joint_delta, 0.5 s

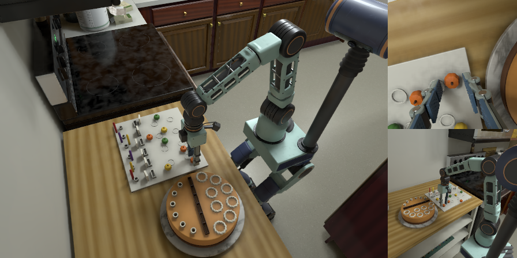R joints -14 8 -10 112 2 60 3, 434 39 928, 0 0 -100, -1 100 0, 39. Torso joints 228. Base. Camera 672 581 1759, -27 -61 -75, -92 39 1

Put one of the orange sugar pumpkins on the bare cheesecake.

R501504500506501489499484 B500500500
